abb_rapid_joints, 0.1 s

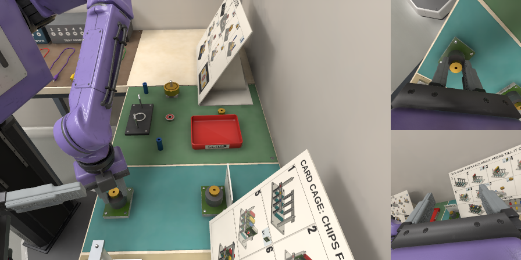R joints 153 100 26 135 46 14 45, 522 -226 1109, 83 55 -8, 52 -81 -26, 94. L joints 113 1 56 99 94 66 -161, 401 -52 858, 0 0 -100, 73 69 0, 32. Torso joints 730. Base. Camera 679 -286 1380, -21 66 -72, 96 29 -2
T_ROB_R: MoveAbsJ [153.3,100.3,25.6,135.1,45.8,13.6,44.7], vmax, fine, tool0;
T_ROB_R: g_MoveTo 94.0;
T_ROB_L: MoveAbsJ [113.3,1.0,56.3,98.7,94.4,65.9,-160.9], vmax, fine, tool0;
T_ROB_L: g_MoveTo 31.7;
Set_torso [729.6];
Set_base [0.0,0.0,0.0];

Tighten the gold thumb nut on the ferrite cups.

T_ROB_L: MoveAbsJ [113.4,0.9,56.1,98.6,94.8,65.6,-133.5], vmax, fine, tool0;
Set_base [0.1,0.0,0.0];
